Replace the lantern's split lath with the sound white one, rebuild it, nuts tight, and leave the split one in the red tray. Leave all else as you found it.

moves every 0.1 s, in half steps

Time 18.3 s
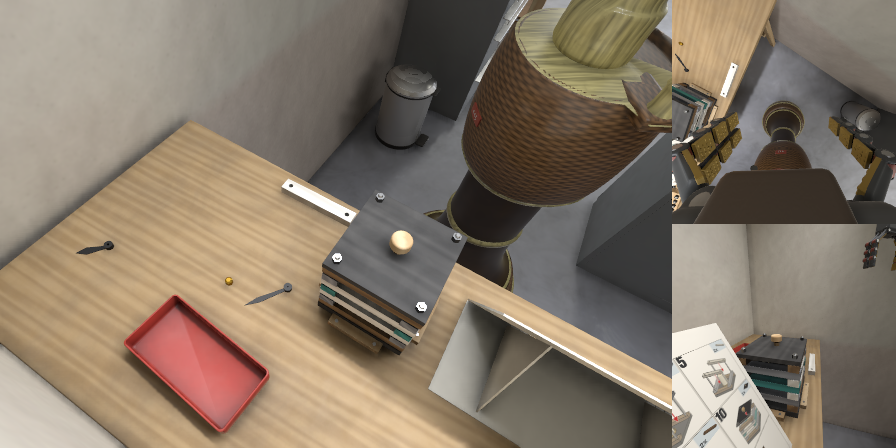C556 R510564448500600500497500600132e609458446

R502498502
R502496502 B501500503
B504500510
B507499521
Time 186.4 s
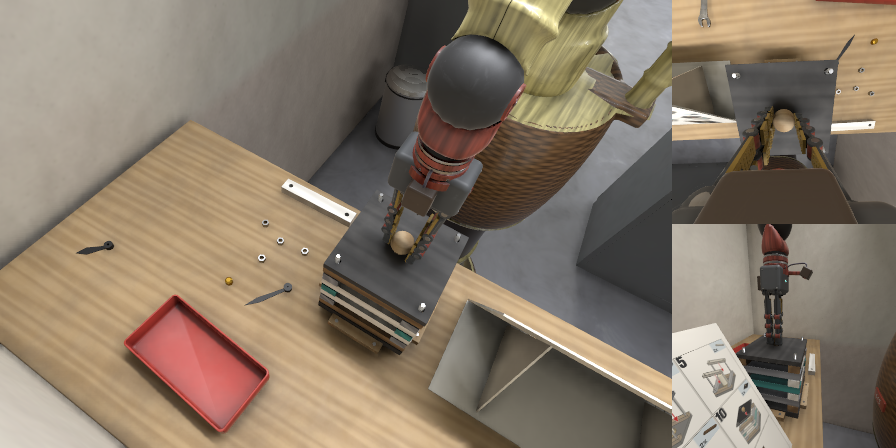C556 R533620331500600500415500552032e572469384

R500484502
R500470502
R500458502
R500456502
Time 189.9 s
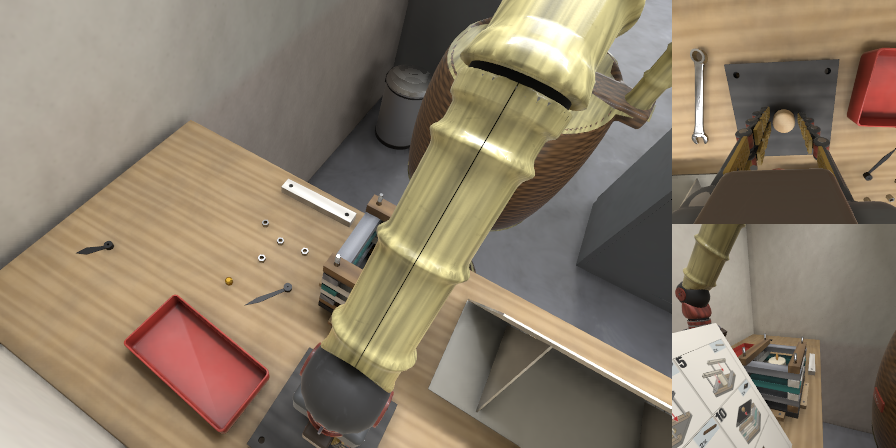C556 R507660274500600500414500552049e548518340

hold
hold
R498496502
hold
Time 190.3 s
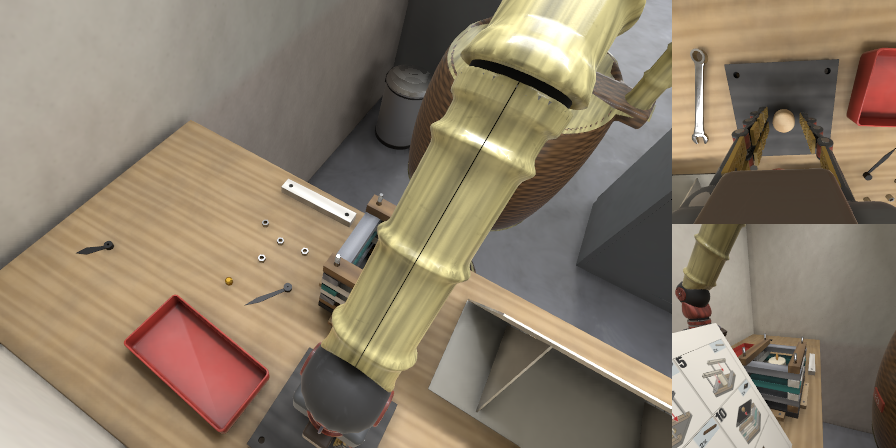C556 R507660274500600500414500552051e548518340

hold
hold
R501480504500500500493
R501460504
R500442502500502500500
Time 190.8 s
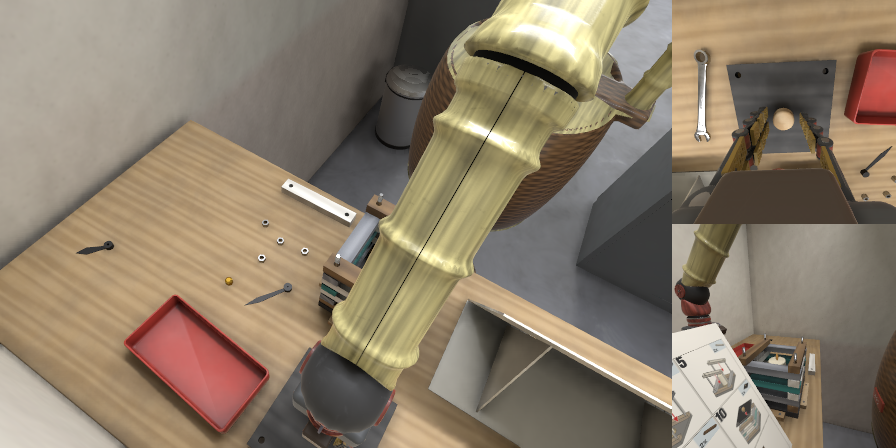C556 R507656274500600500414500552051e549516341

R503432506500508500500
R507416517500522500500
R513398530500538500500
R523390553500556500500
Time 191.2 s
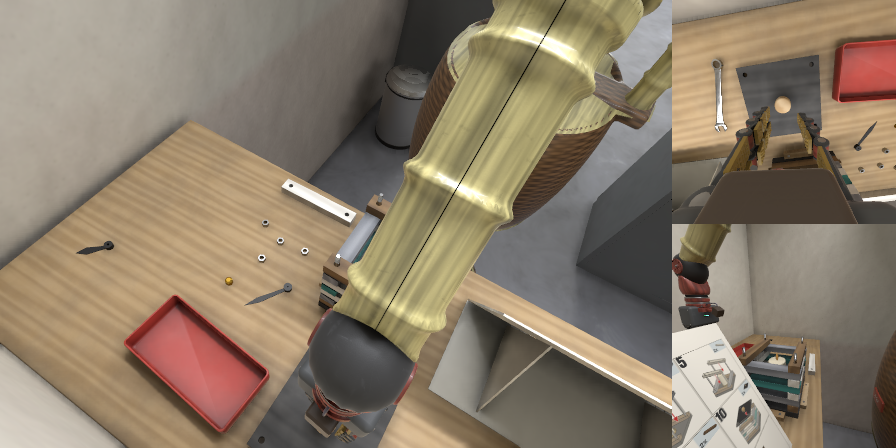C556 R509640277500600499423500564044e553503346

R535396575500566500500
R544412594502570498500
R551430607502572498500
R554450615502572498500
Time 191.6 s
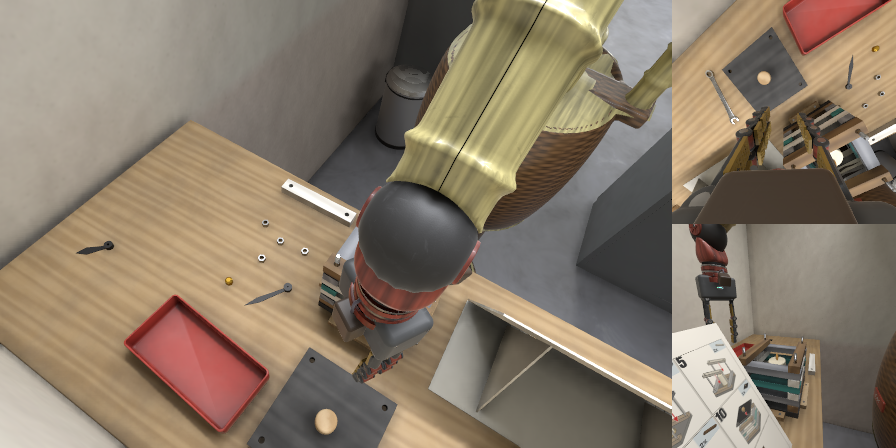C556 R517622294499600499462501592044e561484362

R557464618502572500500
R559476622502572498500
R562484623502572498500
R560490624502570498500
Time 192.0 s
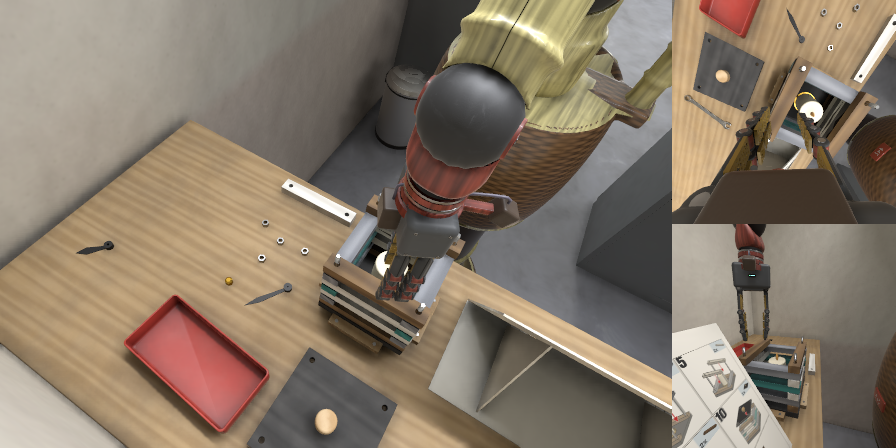C556 R529617319499600498512502599044e570471379

R559496622504568497500
R553500611504554497500
R544506594502536500500
R531514564502520500500
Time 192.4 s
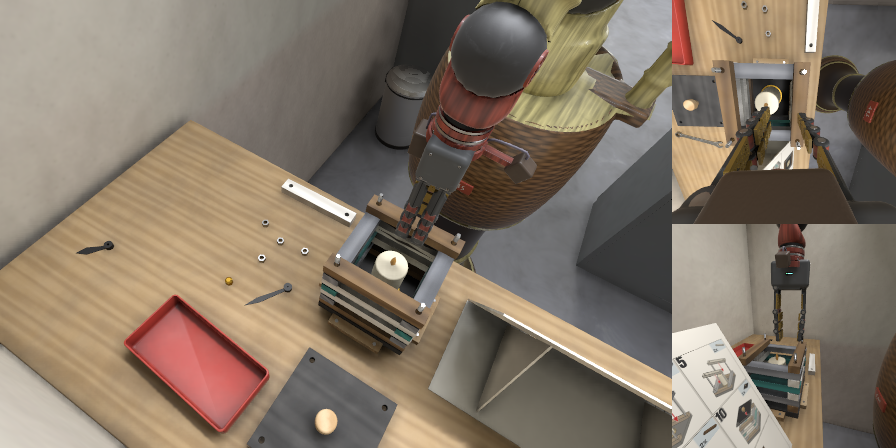C556 R539617341499600499548501588044e578465392

R519520537
R507524515
R501522508
R501514506
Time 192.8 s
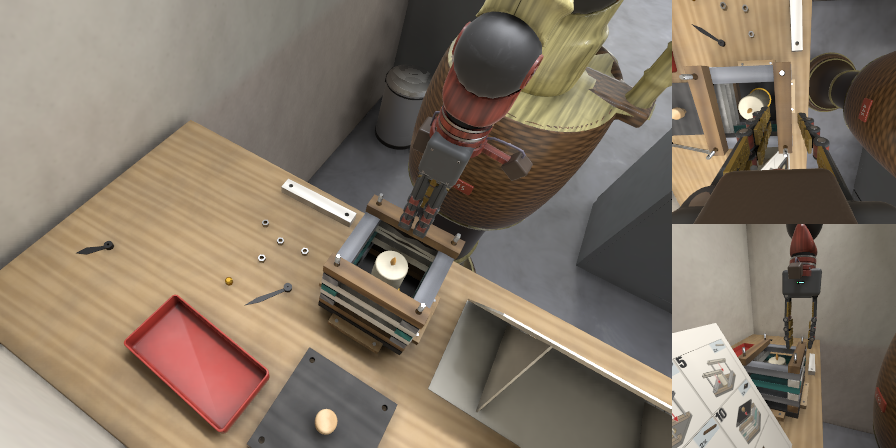C556 R542622346500600500552500586044e577466392

hold
hold
hold
R498496502
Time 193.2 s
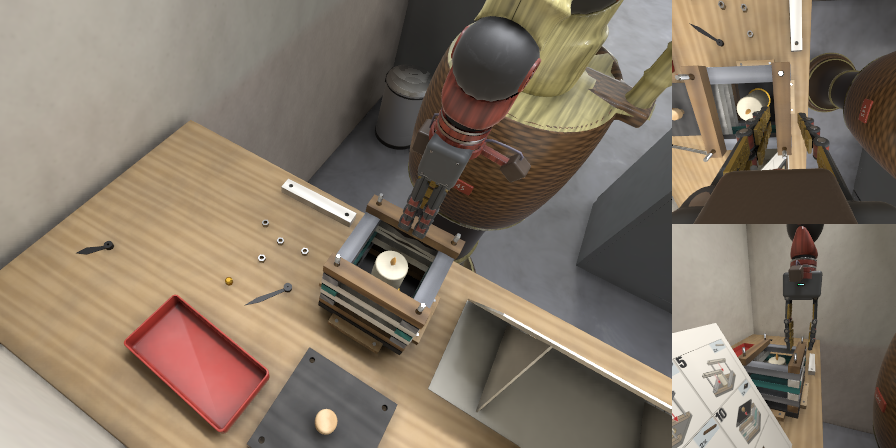C556 R542623346500600500551500586044e577466392

hold
hold
hold
R498512502
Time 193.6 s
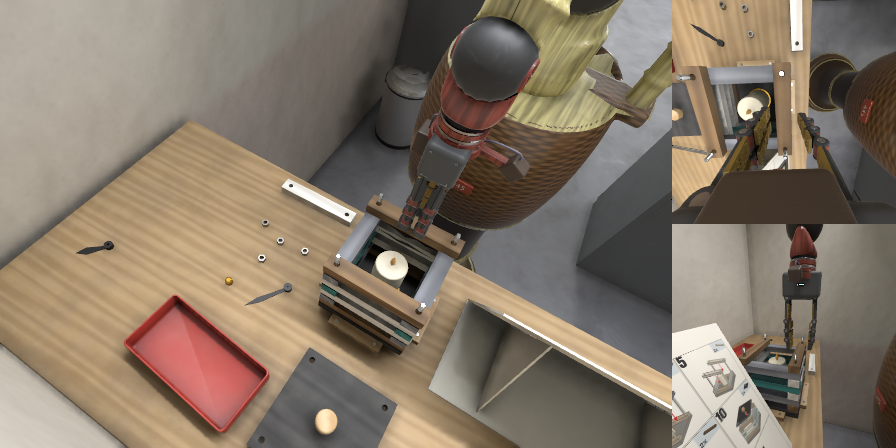C556 R542623346500600500551500586044e577466392

R498528502500500500460
R498532502500500500460
R498524500498500500460
R500512502
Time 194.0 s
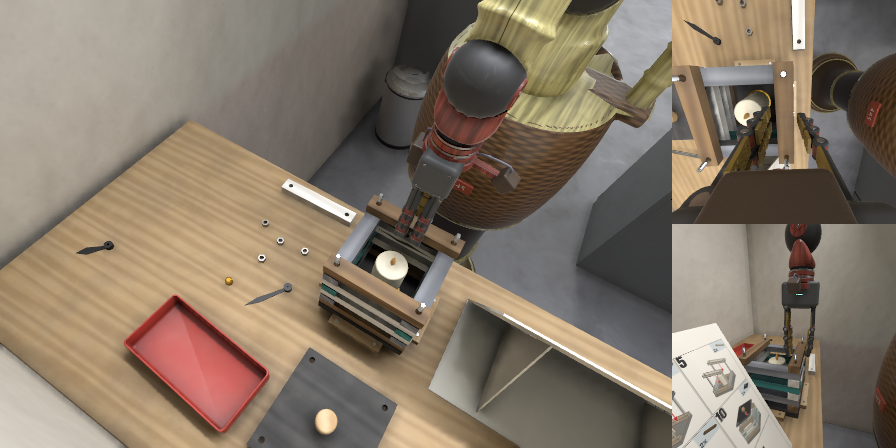C556 R541629345500600500551500586040e574469388

R501502506500500500460
hold
hold
hold
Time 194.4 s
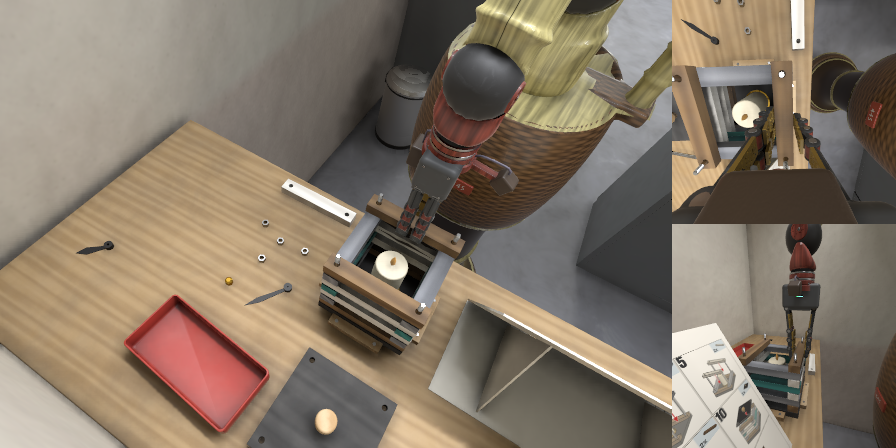C556 R541629346500600500551500586027e573470387

hold
R500478502
R500458502
R500444502
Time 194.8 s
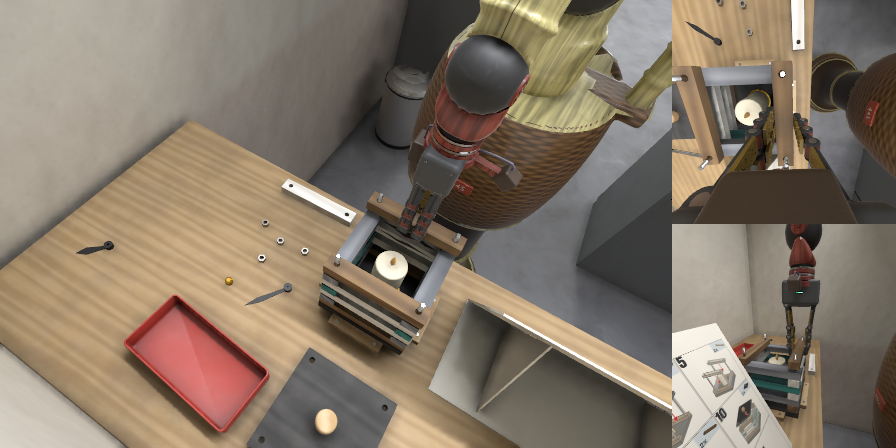C556 R541626346500600500552500586027e575468390

R499442504
R498440502
R496442503
R481456505
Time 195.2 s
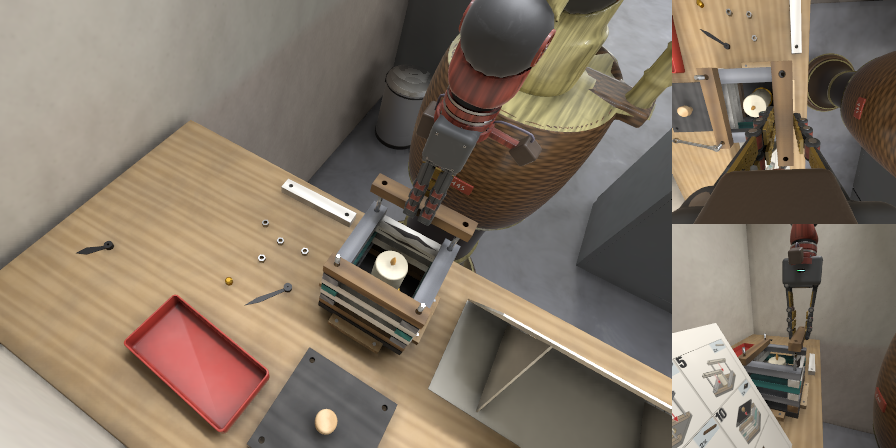C556 R541614346500600500551500586027e581463397

R461472511500496498500
R432484516500484498500
R406490522500472500500
R385494528500458502500
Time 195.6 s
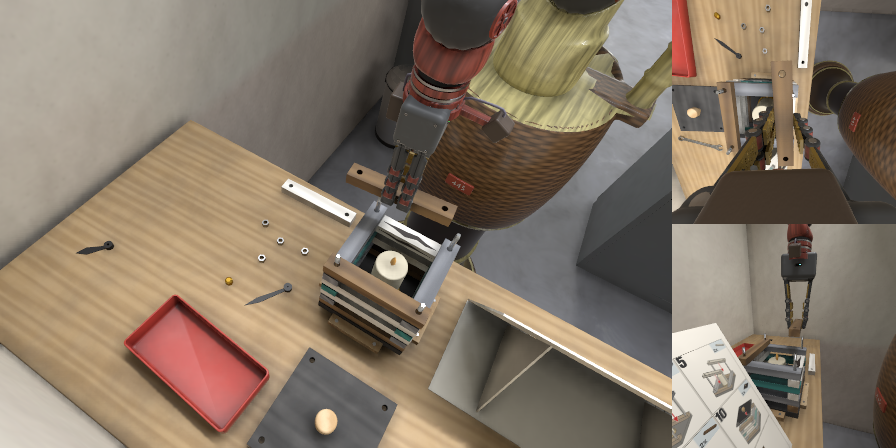C556 R528610348501600499542500591027e576463398

R374500532500446502500
R369504530500440502500
R369510530500438502500
R369518530501436504500
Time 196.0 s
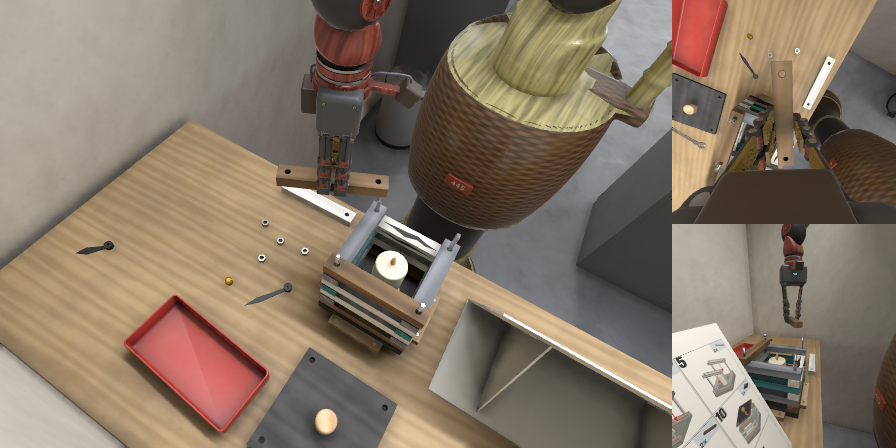C556 R502611353502600499503501600027e561468396

R371528530501436504500
R377542527501438504500
R383554526501438504500
R393572524501438504500
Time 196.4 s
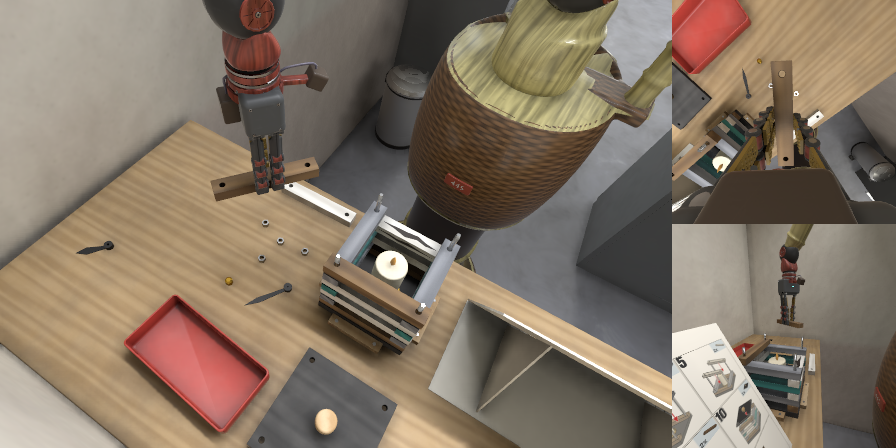C556 R476620358501600500459501591027e542478393

R404586522498438502500
R426602517498438502500
R443612512499440504500
R463616508499450504500
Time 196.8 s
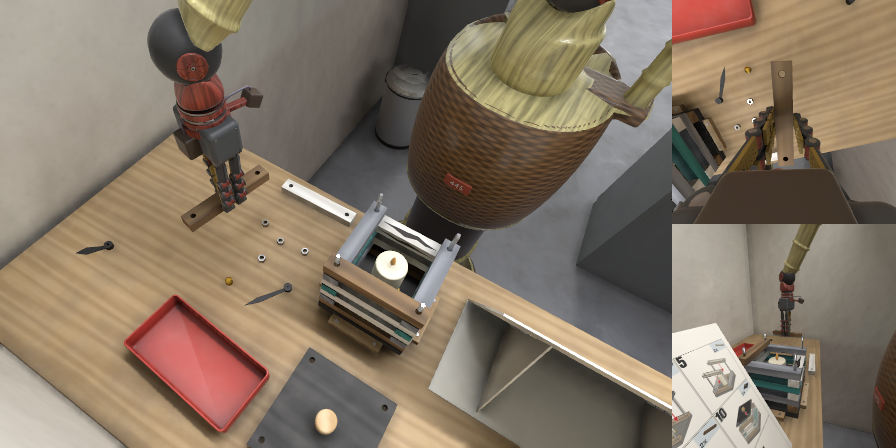C556 R458640362502600500425501566027e524495391

R481610505499464504500
R494588501501480504500
R502566500
R504542497
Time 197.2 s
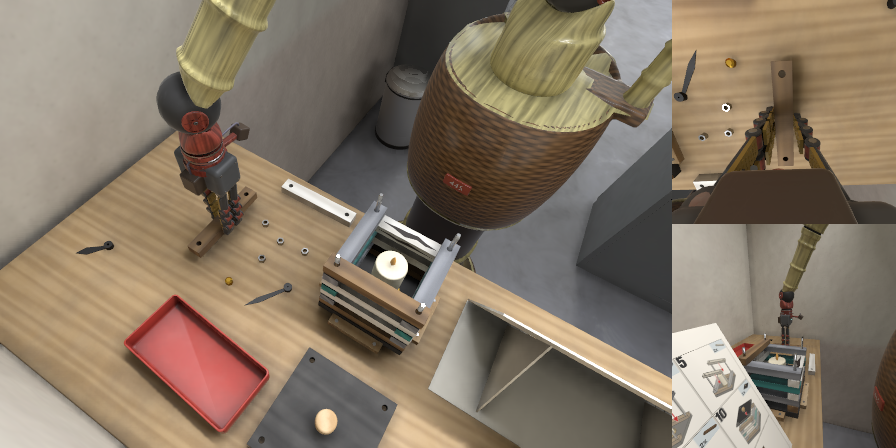C556 R455660363501600500415500552027e516509388

R504528499
R502512500
hold
hold
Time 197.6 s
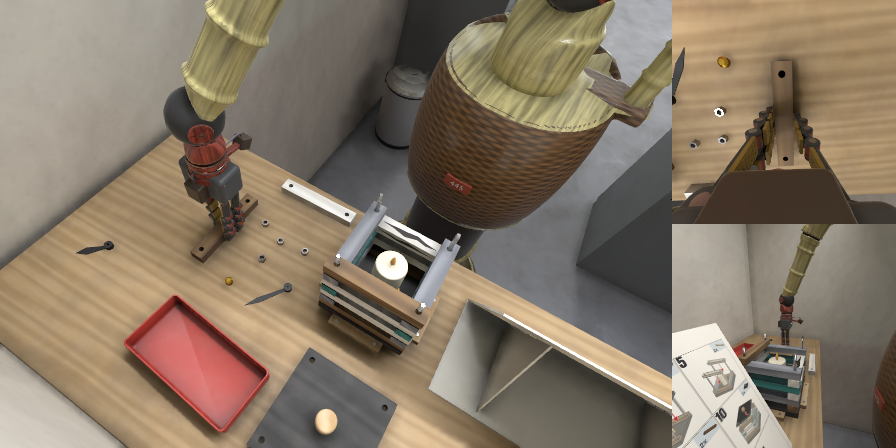C556 R455664363500600500415500552027e515512388

hold
hold
R506498499
R506498497
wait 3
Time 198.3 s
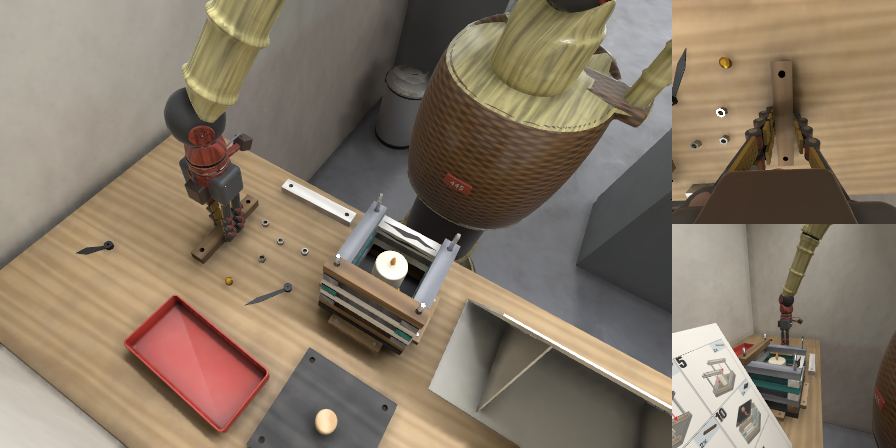C556 R455664362500600500415500552027e515512387

R504498501500500500517
hold
hold
hold
hold
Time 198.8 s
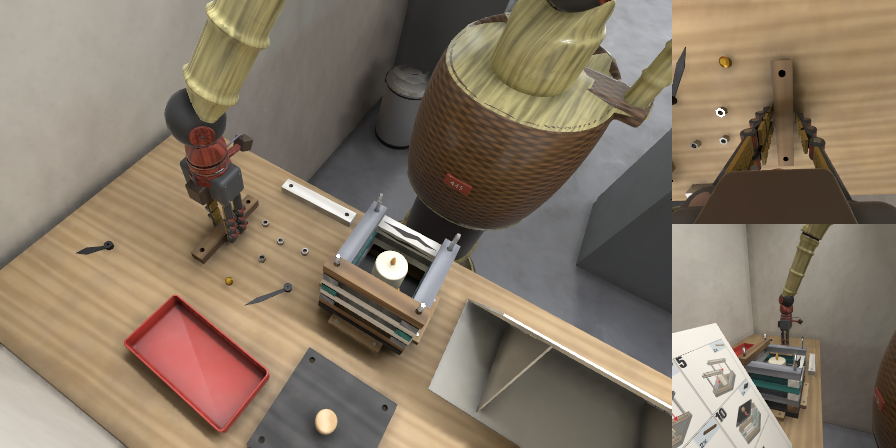C556 R455664362500600500415500552041e515512387

hold
hold
hold
R502480500
R502462500500498500500
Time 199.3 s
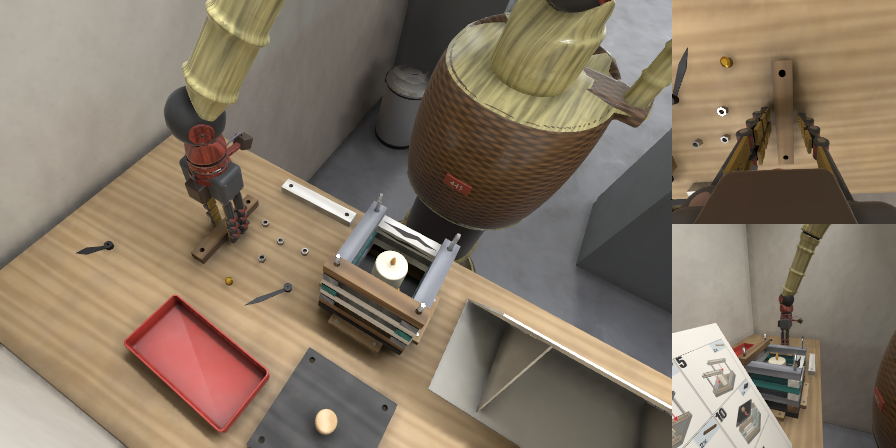C556 R455662362500600500415500552044e515512387

R502444500500496500500
R508434499500492500500
R511414492500480500500
R522398486500464500500
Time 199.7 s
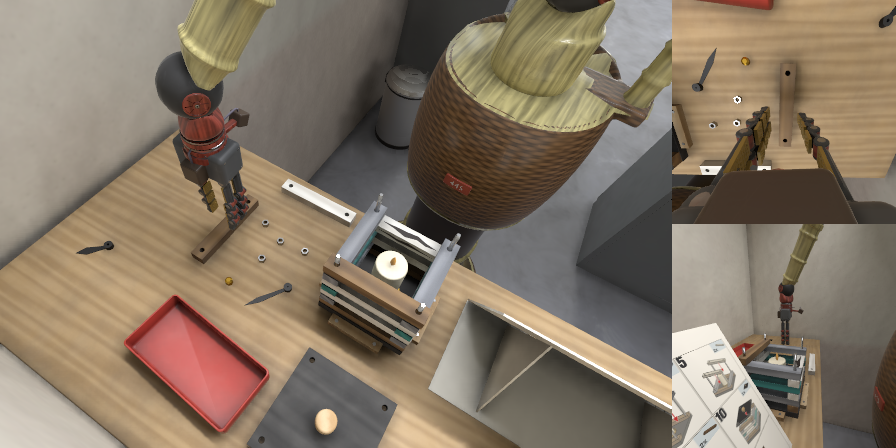C556 R457648361500600500410500543044e520502389

R536390474500450500500
R555394464500442498500
R569406454500438498500
R582420444500438498500
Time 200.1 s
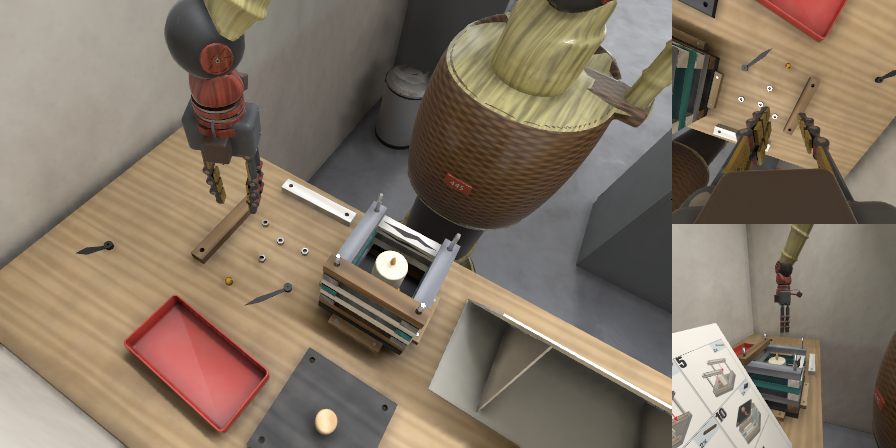C556 R468628353499600499400499503044e534487389

R591436436502438498500
R598450433502436498500
R602464430500436498500
R604472430500438498500
